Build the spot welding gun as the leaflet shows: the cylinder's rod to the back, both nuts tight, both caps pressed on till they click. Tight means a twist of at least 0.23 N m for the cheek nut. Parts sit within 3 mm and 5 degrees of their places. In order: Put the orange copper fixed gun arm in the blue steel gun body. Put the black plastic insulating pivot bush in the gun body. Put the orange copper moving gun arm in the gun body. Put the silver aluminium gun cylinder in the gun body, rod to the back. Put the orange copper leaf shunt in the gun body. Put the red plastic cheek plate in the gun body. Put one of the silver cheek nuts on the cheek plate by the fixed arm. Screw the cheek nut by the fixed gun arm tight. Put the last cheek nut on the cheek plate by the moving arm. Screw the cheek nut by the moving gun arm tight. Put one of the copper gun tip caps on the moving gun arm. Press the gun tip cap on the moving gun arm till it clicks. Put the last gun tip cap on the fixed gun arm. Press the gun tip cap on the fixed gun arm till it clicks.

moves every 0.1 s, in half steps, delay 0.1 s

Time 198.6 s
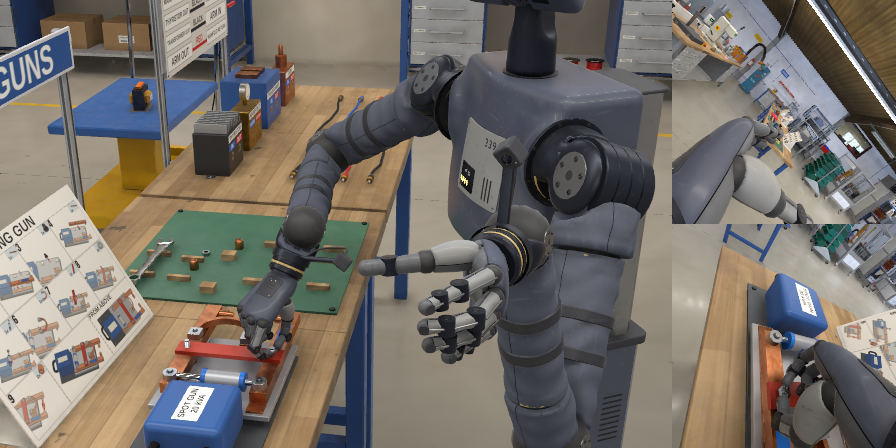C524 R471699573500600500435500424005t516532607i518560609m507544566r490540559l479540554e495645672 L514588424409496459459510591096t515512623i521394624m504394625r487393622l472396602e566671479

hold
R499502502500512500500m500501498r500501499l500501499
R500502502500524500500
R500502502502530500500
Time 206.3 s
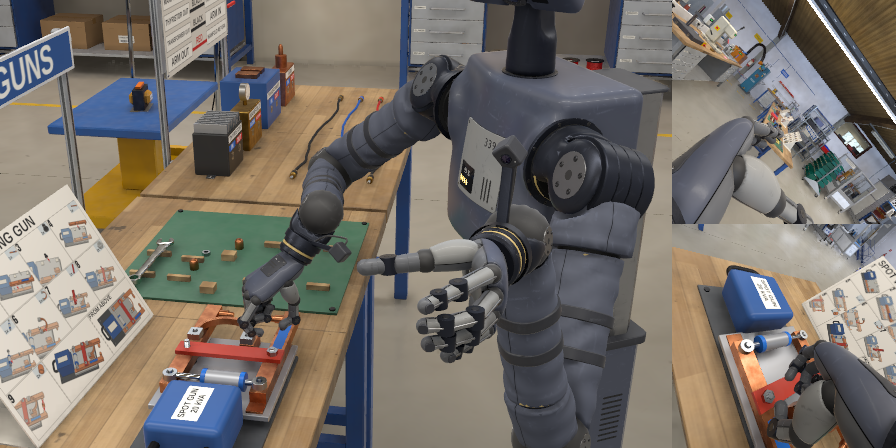C524 R471690574500600500412500452016t517526606i517568608m506544574r490540566l479539560e496652666 L514588424409497459459511591096t515512623i521394624m504394625r487393622l472396602e566671479

Re557560480
Re562560475
Re564558468
Re567556461
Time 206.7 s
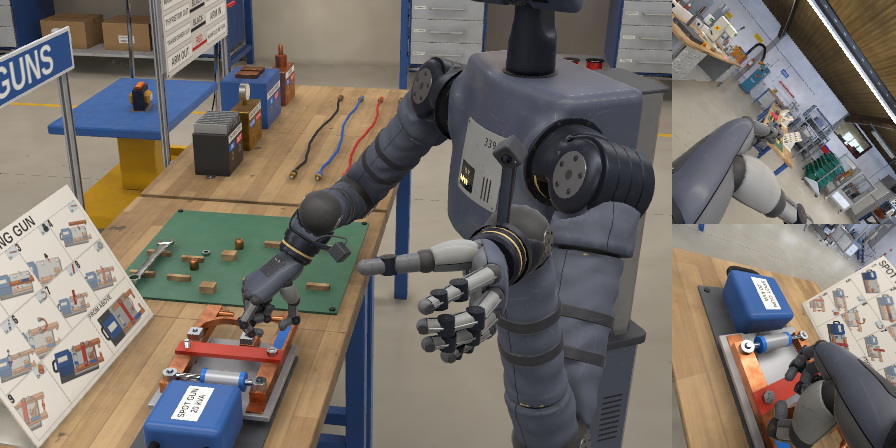C524 R471690573500600500412500452016t517526606i517568608m506544574r490540566l479539560e507664662 L514588424409497459459511591096t515512623i521394624m504394625r487393622l472396602e566671479

Re570552456
Re572548450
Re572544441
Re568538440
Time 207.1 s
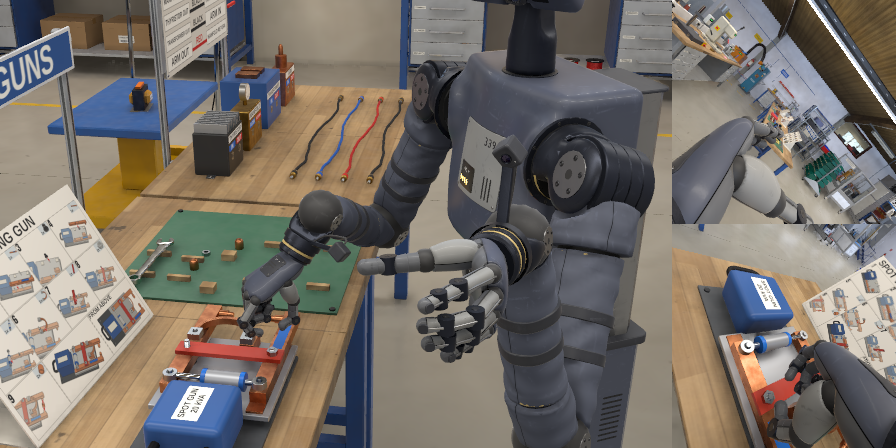C524 R471690573500600500412500452016t517526606i517568608m506544574r490540566l479539560e522675653 L514588424409496459459511591096t515512623i521394624m504394625r487393622l472396602e566671479

R500500500e544522461
Re517508486
hold
R500500502
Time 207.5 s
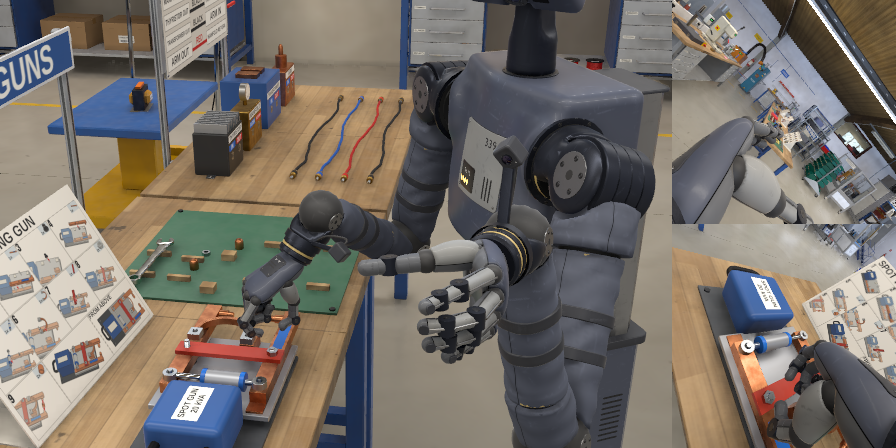C524 R471690573500600500412500452016t517526606i517568608m506544574r490540566l479539560e531680644 L514588424409496459459510591096t515512623i521394624m504394625r487393622l472396602e566671479

hold
R499500504t500501500i500499499
R494500516t501503499i501496498m500500499r500500499l500500499
R486500536t500501500i500499499m501500500r499500500l500499500
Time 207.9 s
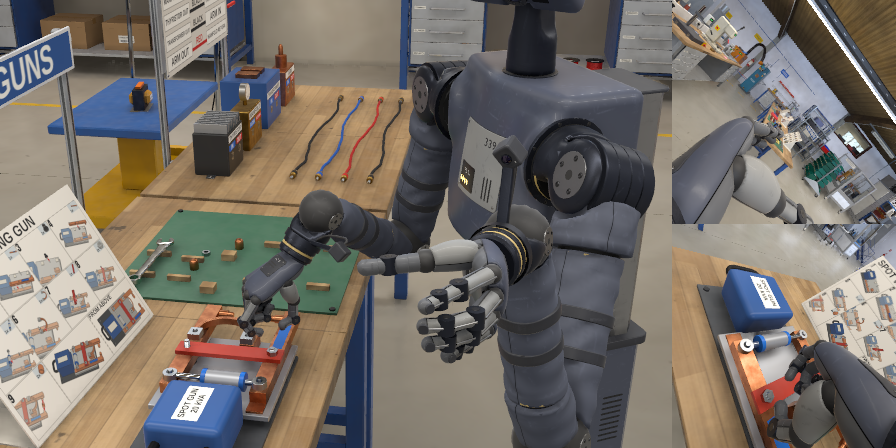C524 R470690575500600500412500452014t517527606i517567607m506544574r490540566l479539560e531680645 L514588424409496459459510591096t515512623i521394624m504394625r487393622l472396602e566671479

R478500561t500503499i500497499m500500499r500500499l500500499
R468500582500502500500t501506498i501495498m500500497r500500497l501500497
R465500593t501507498i501493498
R462500598t500498501i500501501m500500501r500500501l500500501
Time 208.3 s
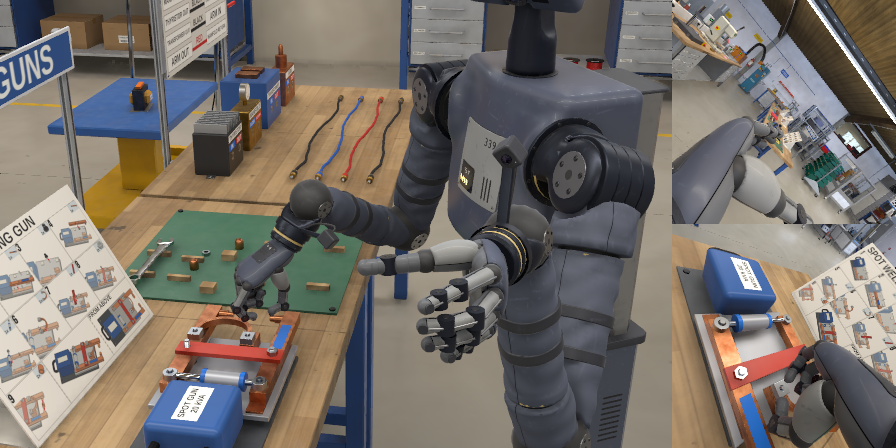C524 R465690588500600500412500452008t518531605i518563606m506544572r490540564l479539558e532677654 L514588424409496459459511591096t515512623i521394624m504394625r487393622l472396602e566671479

R460500600l500500502
R460500600500502500500
R462502600t500498501l500500501
R462502600m500500501
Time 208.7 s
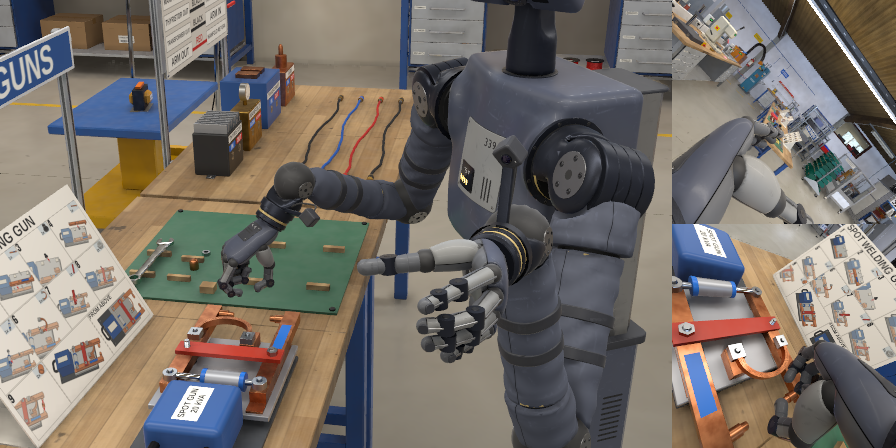C524 R456690613500600500412500453012t517528606i518566607m506544574r490540566l479539559e535668673 L514588424409496459459511591096t515512623i521394624m504394625r487393622l472396602e566671479

R462504600
R462506600500502500500e513472536
R462508600
R460510600
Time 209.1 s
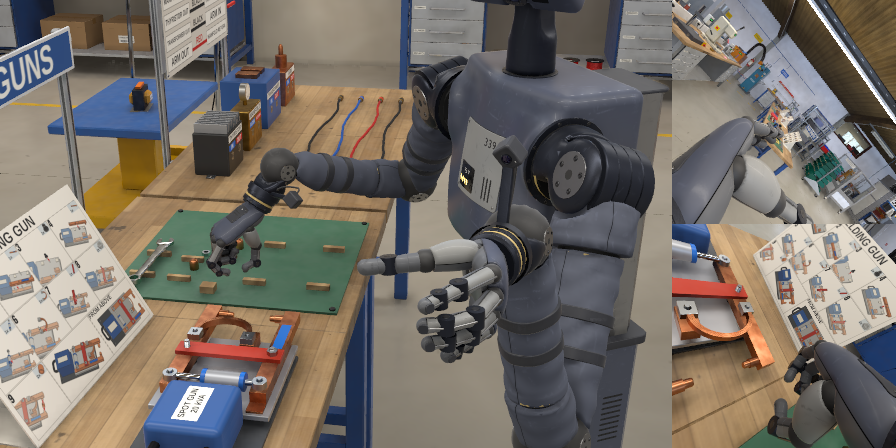C524 R449691632500600499411500454012t517528607i518566607m506544574r490540566l478539560e537662680 L514588424409496459459511591096t515512623i521394624m504394625r487393622l472396602e566671479

R460512600
R462514600
R462514600
R462514598500502502500
